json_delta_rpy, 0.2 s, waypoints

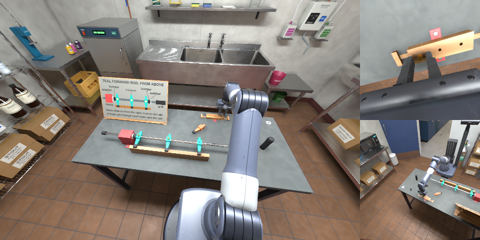R 680 -55 895, 0 0 -100, -2 100 0, 27. Base. Head 8 48. Camera 20 164 1526, 66 9 -74, 14 -99 0

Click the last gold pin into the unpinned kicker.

{"arm": {"position": {"x": -0.2, "y": 0.1, "z": -3.2}}, "base": {"forward": 0.0, "left": 0.2, "turn_left": 0.0}}
